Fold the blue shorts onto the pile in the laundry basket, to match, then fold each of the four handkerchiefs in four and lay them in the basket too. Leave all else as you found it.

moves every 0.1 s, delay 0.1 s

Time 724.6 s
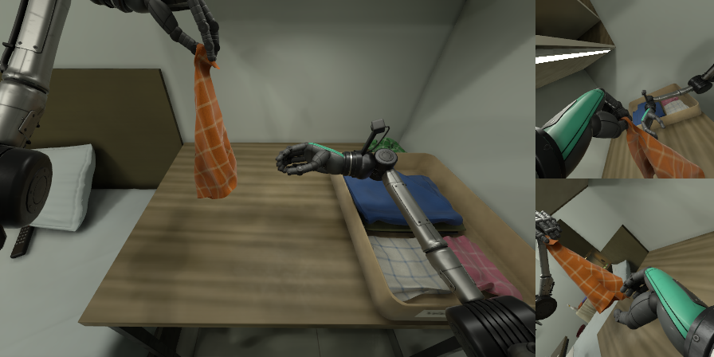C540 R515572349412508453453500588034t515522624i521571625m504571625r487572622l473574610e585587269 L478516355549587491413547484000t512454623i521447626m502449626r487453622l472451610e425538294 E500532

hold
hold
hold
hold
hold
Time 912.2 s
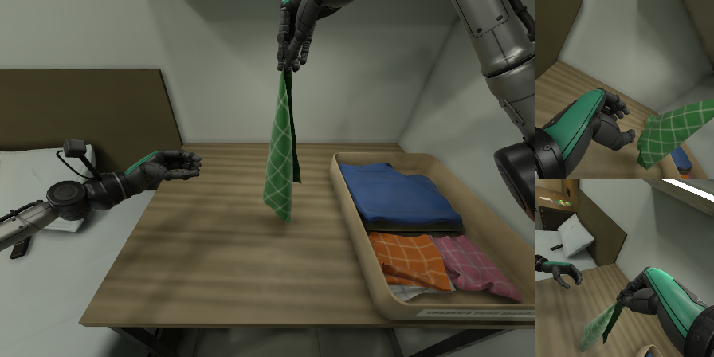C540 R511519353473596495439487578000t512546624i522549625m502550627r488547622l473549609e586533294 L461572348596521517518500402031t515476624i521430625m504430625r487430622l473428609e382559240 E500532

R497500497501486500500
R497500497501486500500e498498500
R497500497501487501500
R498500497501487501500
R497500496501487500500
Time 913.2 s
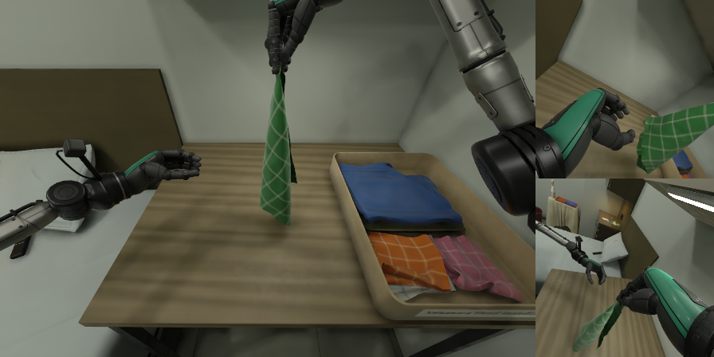C540 R508520350477597487410484540000t512546624i522549625m502550627r488547622l473549609e579532296 L461572348596521517518500402031t515476624i521430625m504430625r487430622l473428609e382559240 E500532

R497500496501487500500
R497500496501487500500
R497499496501487500500
R497499496501487500500
R496500496502487500500e491491501
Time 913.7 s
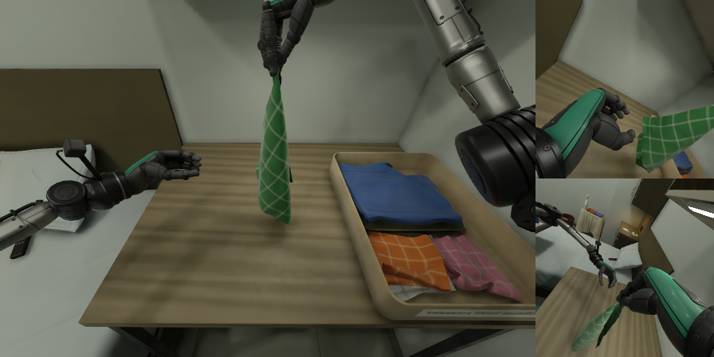C540 R507520348480597484403483517000t512547624i522549625m502550627r488547622l473549609e574530297 L461572348596521517518500402031t515476624i521430625m504430625r487430622l473428609e382559240 E500532

R496500497501487500500e493489499
R498499498501492500500e495491500
R500500499
hold
hold
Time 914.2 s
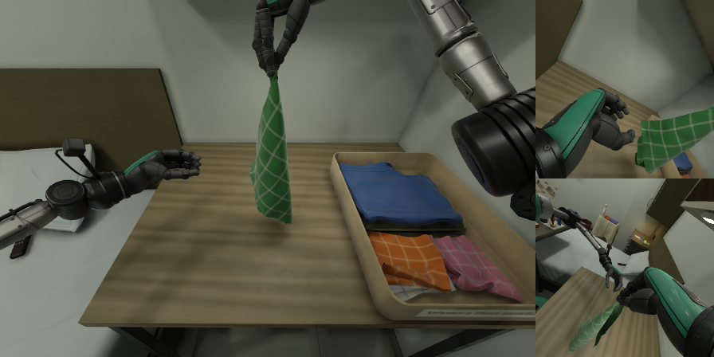C540 R506520346483597483401483503000t512547624i522549625m502550627r488547622l473549609e571526298 L461572348596521517518500402031t515476624i521430625m504430625r487430622l473428609e382559240 E500532

hold
hold
hold
hold
hold
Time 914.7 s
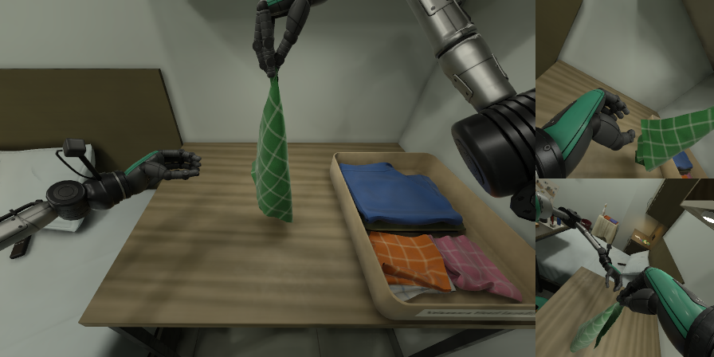C540 R506520346483597483402483503000t512547624i522549625m502550627r488547622l473549609e571526298 L461572348596521517518500402031t515476624i521430625m504430625r487430622l473428609e382559240 E500532

hold
hold
hold
hold
hold
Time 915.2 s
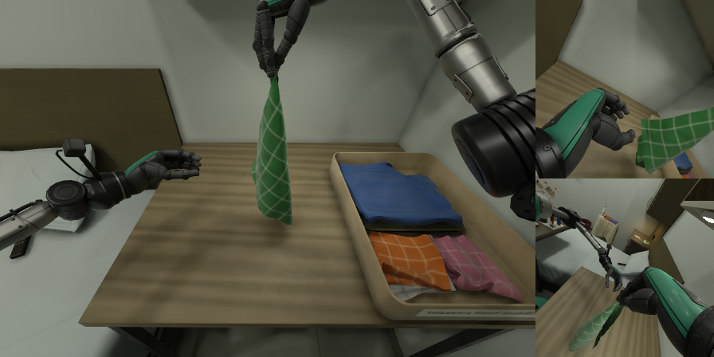C540 R506520346483597483402483503000t512547624i522549625m502550627r488547622l473549609e571526298 L461572348596521517518500402031t515476624i521430625m504430625r487430622l473428609e382559240 E500532

hold
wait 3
R498499498501496501500 L499500502500502501500
R495499496503493501500e498495500 L499500504500505501500
R494499495503491500500e498494498 L498499505500507501500
R495500495503492500500e498494499 L498499504500507500500
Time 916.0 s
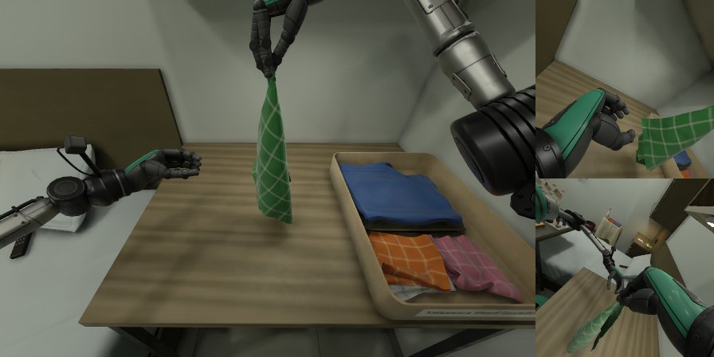C540 R504520345483597485402482496000t512547624i522549625m502550627r488547622l473549609e570525298 L461572349597522513513500401031t515476624i521430625m504430625r487430622l473428609e383560241 E500532

R495500494503492501500e498496500 L499500504500506501500
R495499494504491501500e498496499 L499500504501506501500
R495500494503491501500e496496500 L499501504500507501500
R494499495503492500500e496494499 L498500505500507500500
R494499495503492500500e497494498 L499499505500506501500
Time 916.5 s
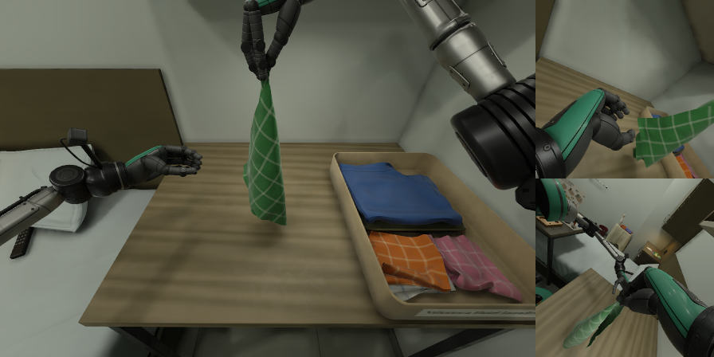C540 R502520343484598488404482480000t512547624i522549625m502550627r488547622l473549609e569523298 L460572351597523500500500400031t515476624i521430625m504430625r487430622l473428609e386565245 E500532

R495500494503492501500 L499500504500506501500
R495500494504492501500 L499499504501506501500
R495499494504491501500e496495500 L499500504501507500500
R495499494503491500500e495494499 L498500505500507501500
R495499495503492500500e495494499 L499500505500506501500
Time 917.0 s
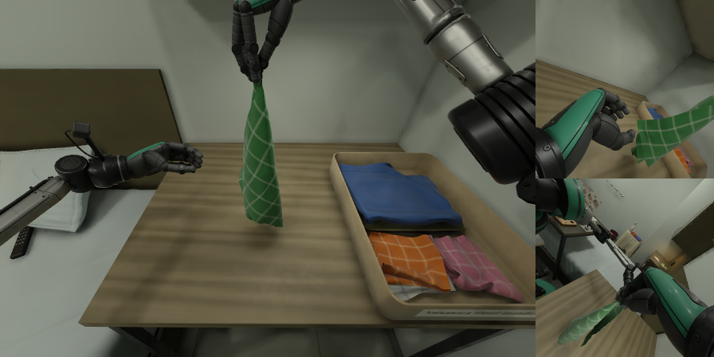C540 R499520340485598492408483465000t512547624i522549625m502550627r488547622l473549609e567521297 L460572353597524489488501401031t515476624i521430625m504430625r487430622l473428609e390568251 E500532

R494500495503492501500e495494500 L499500504500506501500
R495500494503492501500e496496500 L499500503500507501500
R495499494504492500500e494497500 L499499504500507501500
R495499494504491500500e494497499 L499499505501506501500
R495499495503491501500e494495499 L499500505500506501500
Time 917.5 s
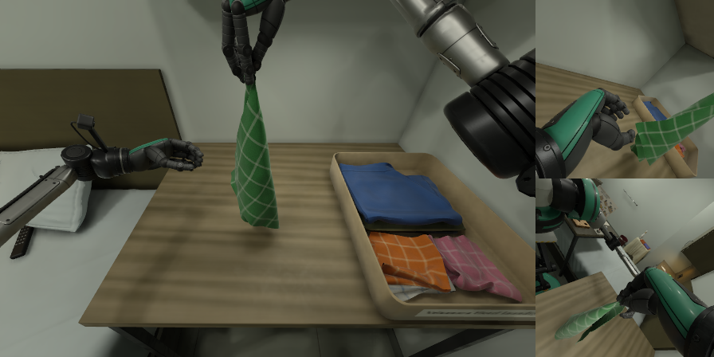C540 R496520337485599496414485451000t512547624i522549625m502550627r488547622l473549609e564518297 L459572355594525477476501403031t515476624i521430625m504430625r487430622l473428609e394569258 E500532

R495500495503492501500e496496499 L499500504500506501500
L500499502500504500500
hold
hold
hold
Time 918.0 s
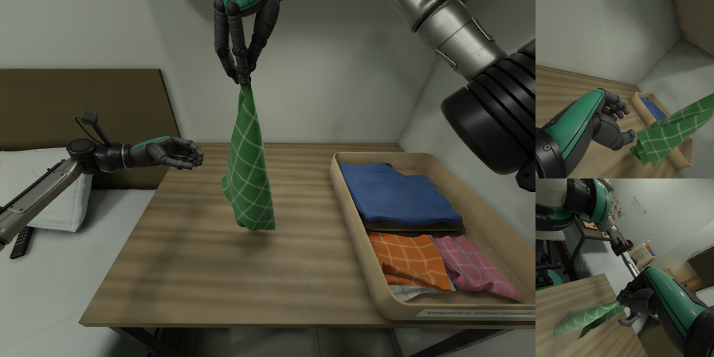C540 R495520336485599497419486443000t512547624i522549625m502550627r488547622l473549609e563517297 L459572356592526471470501405031t515476624i521430625m504430625r487430622l473428609e398569263 E500532

L500500500
hold
hold
hold
hold
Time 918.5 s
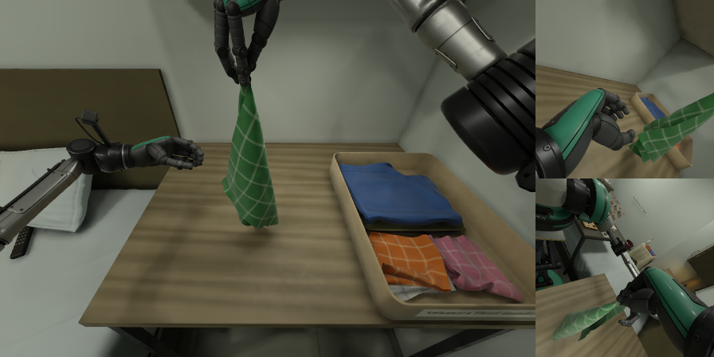C540 R495520336485599497419486443000t512547624i522549625m502550627r488547622l473549609e563517297 L458572356592526471470501405031t515476624i521430625m504430625r487430622l473428609e398569263 E500532

hold
hold
hold
hold
hold
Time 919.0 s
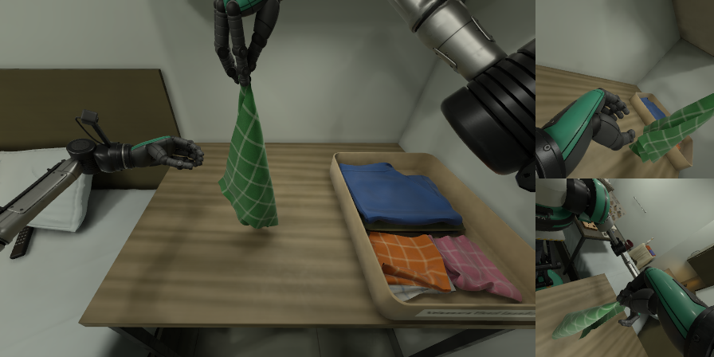C540 R495520336485599497419486443000t512547624i522549625m502550627r488547622l473549609e563517297 L459572356592526471470501405031t515476624i521430625m504430625r487430622l473428609e398569263 E500532

hold
hold
hold
hold
hold
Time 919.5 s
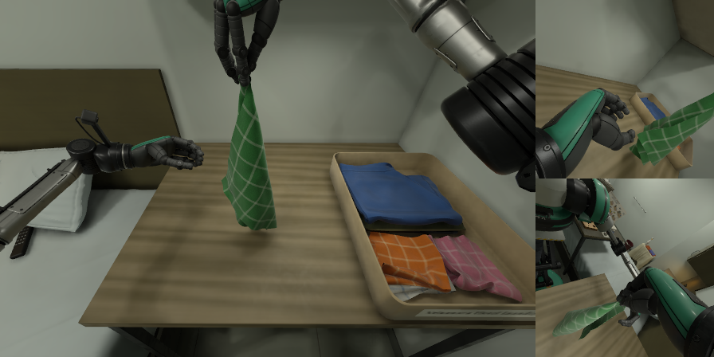C540 R495520336485599497419486443000t512547624i522549625m502550627r488547622l473549609e563517297 L459572356592526471470501405031t515476624i521430625m504430625r487430622l473428609e398569263 E500532

hold
hold
hold
hold
hold
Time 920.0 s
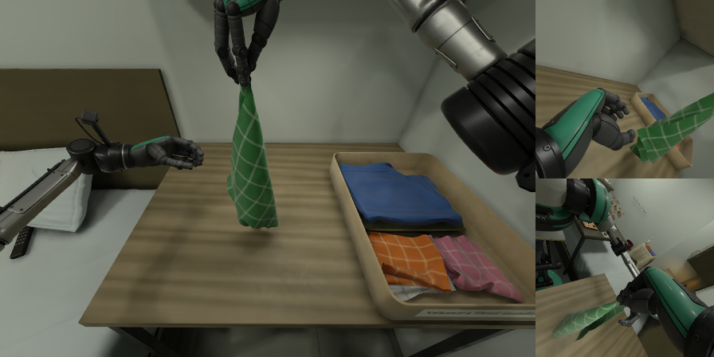C540 R495520336485599497419486443000t512547624i522549625m502550627r488547622l473549609e563517297 L458572356592526471470501405031t515476624i521430625m504430625r487430622l473428609e398569263 E500532

hold
hold
hold
hold
hold
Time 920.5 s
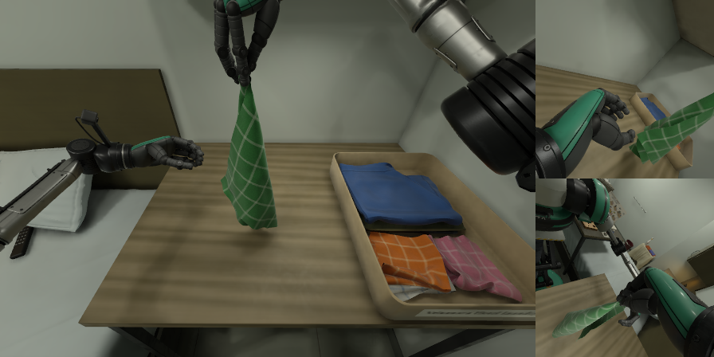C540 R495520336485599497419486443000t512547624i522549625m502550627r488547622l473549609e563517297 L459572356592526471470501405031t515476624i521430625m504430625r487430622l473428609e398569263 E500532

hold
hold
hold
L506502500498507502500
L512504500496515503500
R500500500 L515505500495518504500
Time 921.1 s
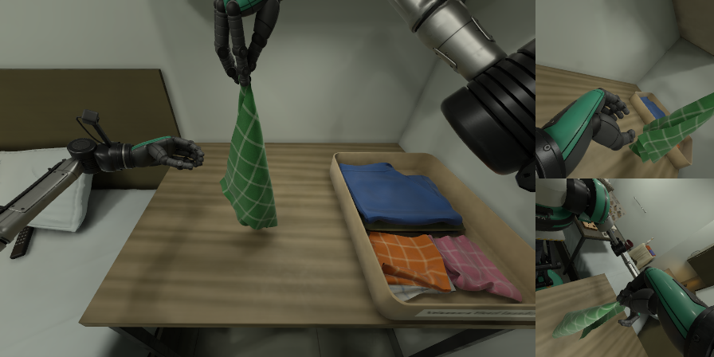C540 R495520336485599497419486443000t512547624i522549625m502550627r488547622l473549609e563517297 L459573356591526468466500406031t515476624i521430625m504430625r487430622l473428609e399569265 E500532

L515505500495518504500
L514505499495518504500
R500499499 L514505499495518505500
L515505499495518505500
L515504498496517504500
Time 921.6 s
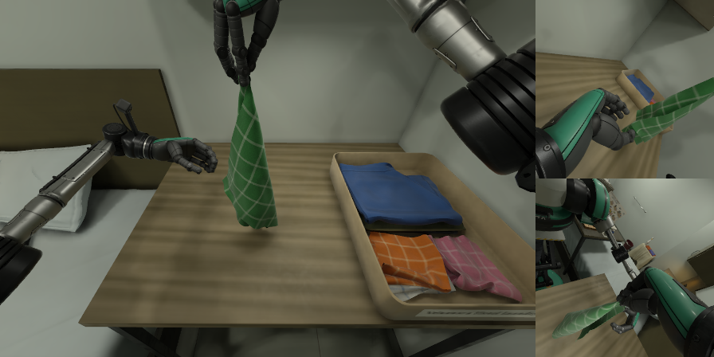C540 R495520336485599497419486443000t512547624i522549625m502550627r488547622l473549609e563517297 L466576354573528438438488422031t515476624i521430625m504430625r487430622l473428609e414563282 E500532

L513504494497511502500i500501500
L511504490499504501500i500501500l500501500
L509504487t500496500i500502500m500501500
L508503487t500499500i500501500r500501500
L509504488t500497500i500502500
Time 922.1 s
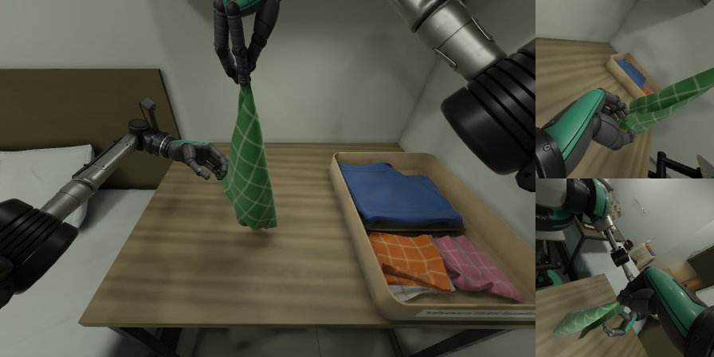C540 R495520336485599497419486443000t512547624i522549625m502550627r488547622l473549609e563517297 L472578350561527425427482434030t515475624i521431625m504430625r487430622l473428609e422560287 E500532

L510504488t500501500i500501500m500501500
L510504488i500499500e488508489
L509503488i500499500
L505502492
L502501497
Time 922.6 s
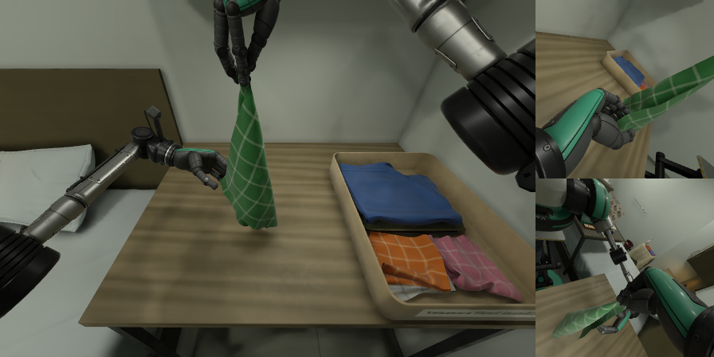C540 R495520336484599497419486443000t512547624i522549625m502550627r488547622l473549609e563517297 L477580344561527425427483434028t515474624i521431625m504432625r487431622l473428609e416566282 E500532

hold
hold
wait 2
Lt500497500i500504500m500503500r500504500l500504500
Lt500494499i500503499m500502499
Lt500501500i500501500m500501500r500502500l500501500
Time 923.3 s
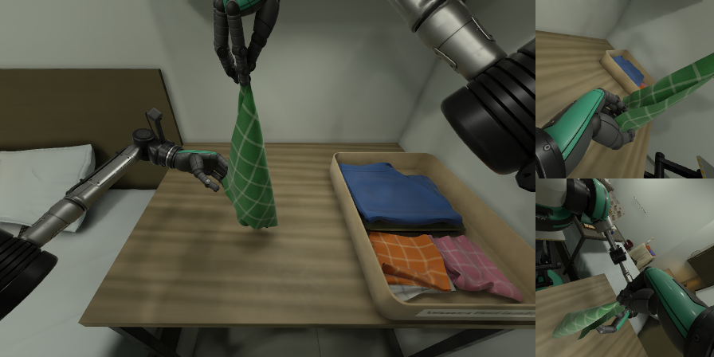C540 R495520336485599497419486443000t512547624i522549625m502550627r488547622l473549609e563517297 L478581343561527426427483434027t515474624i521432625m504432625r487431622l473429609e415566281 E500532

Lt500499500i500501500m500501500r500501500l500501500
Lt501489497i500507499m500503499
Lt500499500i500501500m500501500
Lt501493498i500504499m500502499
Lt499506502i500497501m500499501l500501500
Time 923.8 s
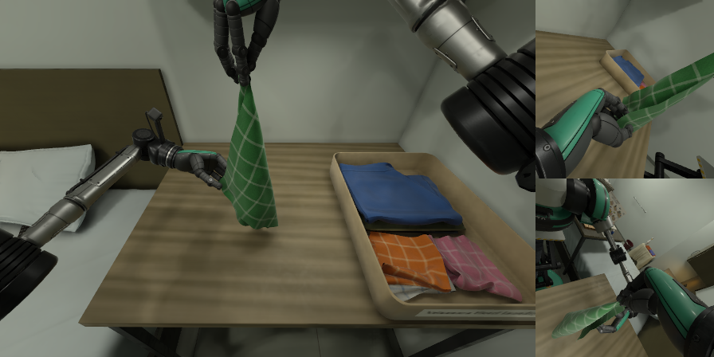C540 R495520336485599497419486443000t512547624i522549625m502550627r488547622l473549609e563517297 L478581343561527426427483434015t515467623i521437625m504435624r487434622l473432609e415566281 E500532

Lt500501502i500501501m500503501r500503500l500504500
Lt500499500i500501500m500500501r500505500l500506500
Lt500501500i500501500r500502500l500501500
Lt500495499i500503499m500502499r500501500l500500499
Lt501487496i500507498m500505498r500503500l500502500
Lt500499501i500502500m500504500
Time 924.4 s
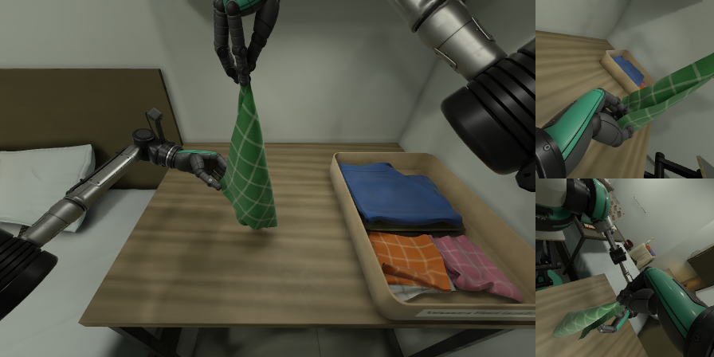C540 R495520336485599497419486443000t512547624i522549625m502550627r488547622l473549609e563517297 L478581343561527426427483434013t515467623i521439625m504437625r487438622l473436609e415566281 E500532

Lt500502501i500499501m500500501r500504500l500505500
Lt501492498i500504499m500502500r500503500l500504500
Lt500501501i500500501m500502500r501500500l500501500
Lt501492498i500504499m500503499r500503500l500502500
Lt499506502i500497501m500500501r500499500l500499500
